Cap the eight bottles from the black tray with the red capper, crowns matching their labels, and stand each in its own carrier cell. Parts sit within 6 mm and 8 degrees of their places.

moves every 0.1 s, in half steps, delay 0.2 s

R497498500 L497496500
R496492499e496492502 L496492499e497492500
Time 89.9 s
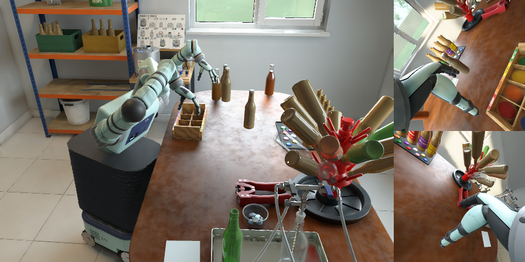C529 R493657582500600500588500452081t513490603i518589604m503590605e442630526 L515662688500600500412500548081t513510603i518411604m503410605e459664745

R494478501e481470505 L494480501e486472502
R490464503500500497500e471450508 L490464503500500497500e478452505
R490452503e470438509 L490454503e478438508
R492446501e470434512 L492446501e484430508
R496444499498500499500e472436513 L496444499e492430504
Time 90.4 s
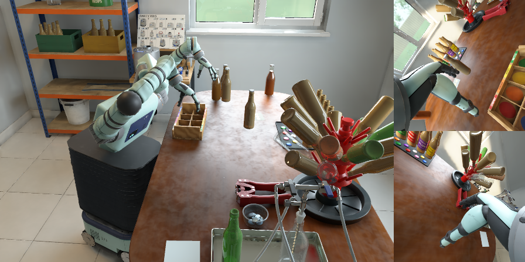C529 R492652582501600499588499452081t513490603i518589604m503590605e438623528 L514657689501600500412501548081t513510603i518411604m503410605e456658746

R500452497e477444510 L500452497498500499500e496440505
R501456498e480448510 L501454498e499446507
R498458499e484450508 L498458499e499448507
R497456498e484450508 L497456500e501446506
R498456499e483450509 L497454498e503448505
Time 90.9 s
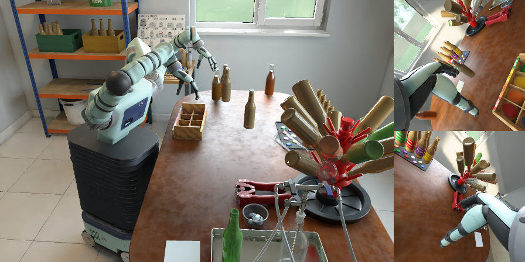C529 R491638583501600499588498452081t513490603i518589604m503590605e429605532 L514643689501600499412502548081t513510603i518411604m503410605e452641748

R498460499e485452509 L497456498e506452505
R500462497e487454507 L498460499e505452504
R500460497e485452509 L500458497e505452504
R498460499e487454510 L500458497502500501500e508454503
R498460499502500501500e488456509 L498460499e509456502
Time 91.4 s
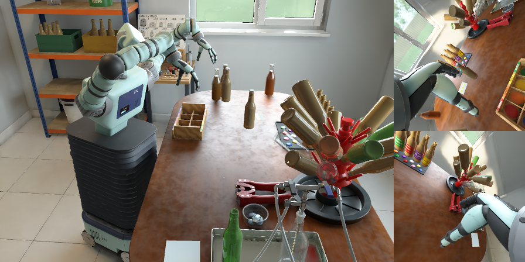C529 R492627582501600499588499452081t513490603i518589604m503590605e425591534 L514632689501600499412502548081t513510603i518411604m503410605e452627750

R500462497e490456510 L500460497e509460502
R501468496e490458510 L500464497e509464502
R501478496e492462507 L500476497e505468504
R500490497e498478503 L500488497e507486501
R498496499502500501500e500494503 L500496497502500501500e508500499
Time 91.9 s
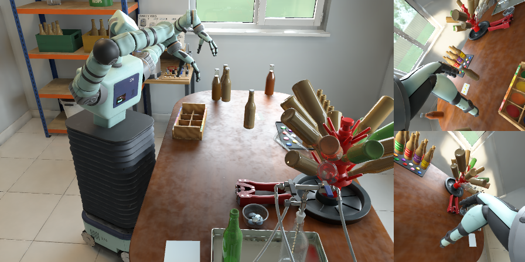C529 R492618582500600499588499452081t513490603i518589604m503590605e421578537 L515622689500600500412501548081t513510603i518411604m503410605e454615751

R500500497
hold
hold
hold
B495503507
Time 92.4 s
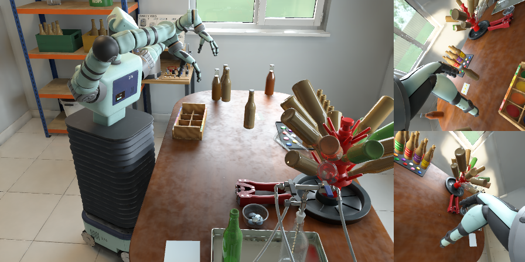C529 R493618582499600500588501452081t513490603i518589604m503590605e421576538 L515622688499600500412499548081t513510603i518411604m503410605e455613751

B483511521
B470518535
B464522543
B465521542
B473516532
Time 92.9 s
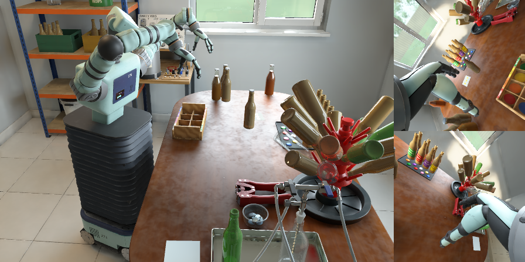C529 R492618597499600501591501459081t513490603i518589604m503590605e422575547 L506622705499600501409499541081t513510603i518411604m503410605e444614762

B487508516
hold
hold
hold
hold
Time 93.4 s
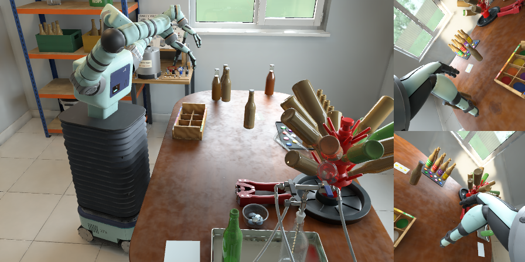C529 R488617616500600500594500466081t513490603i518589604m503590605e423576561 L494622724500600500406500534081t513510603i518411604m503410605e426613777

hold
hold
hold
hold
hold
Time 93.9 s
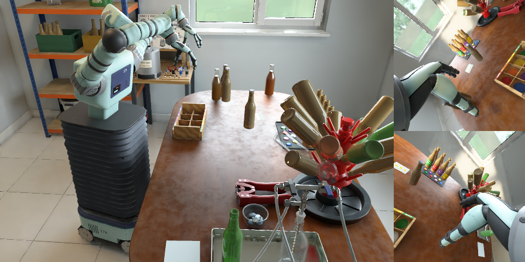C529 R488617617500600500594500466081t513490603i518589604m503590605e423575562 L493622726500600500406500534081t513510603i518411604m503410605e425614777

hold
hold
Li501500500
Li502500500m501500500
Lm502500500
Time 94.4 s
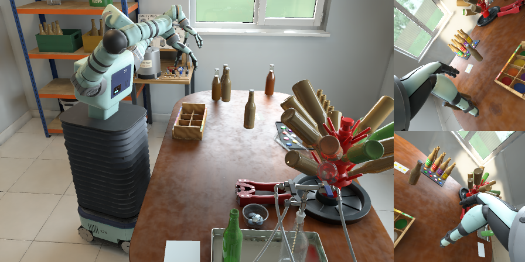C529 R488617616500600500594500466081t513490603i518589604m503590605e424575561 L494622725500600500406500534081t513510603i518411604m503410605e425613777

hold
hold
hold
hold
hold
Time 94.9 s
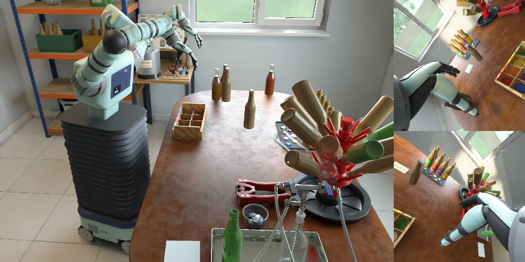C529 R488617616499600500594500466081t513490603i518589604m503590605e424576561 L494622724500600500406500534081t513510603i520411604m505410605e426613777

L498498499
L499500502500498500500
L501504506498496499500e503512502
L503510510497496500500e508522503
L506516512497496500500e506528505
